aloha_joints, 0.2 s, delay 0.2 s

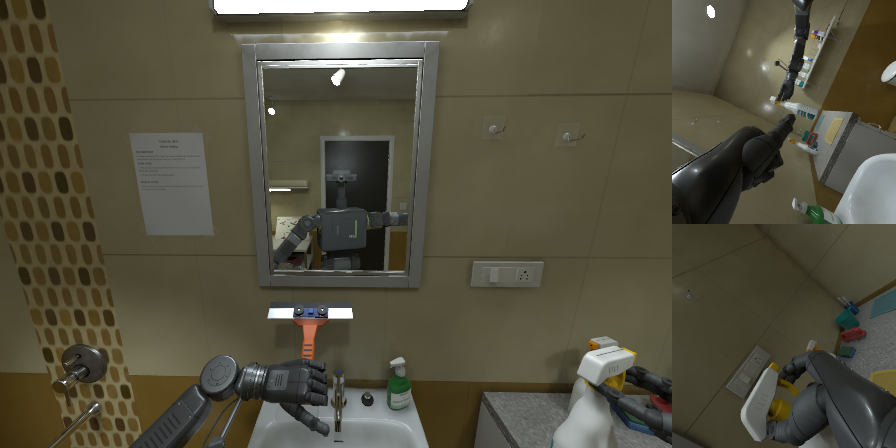R joints 111 80 -126 131 162 54 18, 504 -301 1229, 82 58 0, 58 -82 0, 56, tips 13 9 124, 23 79 126, 5 81 126, -10 43 56, -22 42 51. L joints 15 43 -8 106 112 -59 -88, 449 175 1074, 52 -56 -65, 11 79 -60, 0, tips 69 -93 79, 22 -43 72, 5 -38 68, -11 -38 68, -29 -47 77. Torso joints 396. Base. Head 18 11. Camera 80 28 1543, 93 31 -20, 32 -95 0
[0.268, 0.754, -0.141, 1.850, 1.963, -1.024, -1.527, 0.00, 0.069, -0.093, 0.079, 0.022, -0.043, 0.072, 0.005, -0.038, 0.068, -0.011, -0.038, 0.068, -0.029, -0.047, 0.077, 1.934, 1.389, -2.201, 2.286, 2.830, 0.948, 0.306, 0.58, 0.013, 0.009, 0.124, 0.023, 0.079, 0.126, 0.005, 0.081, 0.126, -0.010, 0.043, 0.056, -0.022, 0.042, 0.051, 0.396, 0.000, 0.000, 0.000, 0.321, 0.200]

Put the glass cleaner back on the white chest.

[0.212, 0.767, -0.151, 1.927, 1.936, -0.959, -1.458, 0.00, 0.065, -0.096, 0.080, 0.023, -0.044, 0.068, 0.005, -0.040, 0.062, -0.011, -0.039, 0.064, -0.029, -0.046, 0.076, 1.937, 1.388, -2.199, 2.287, 2.839, 0.947, 0.305, 0.42, 0.021, 0.026, 0.123, 0.022, 0.074, 0.125, 0.005, 0.072, 0.124, -0.011, 0.044, 0.056, -0.021, 0.041, 0.051, 0.397, 0.000, 0.000, 0.000, 0.320, 0.200]
